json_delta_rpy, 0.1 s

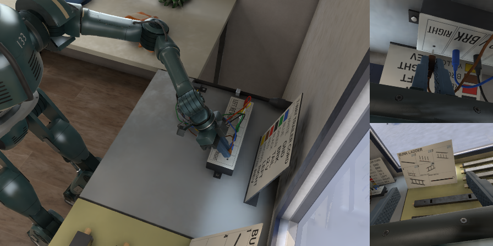R 369 -453 433, 89 30 -34, 28 -96 -9, 110. L 666 230 83, 59 10 -80, -16 99 0, 11. Base. Camera 806 -364 919, -28 58 -77, 87 48 4

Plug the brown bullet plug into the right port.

{"left": {"position": {"x": 0.3, "y": 0.1, "z": -1.8}, "grip": 0.00}}
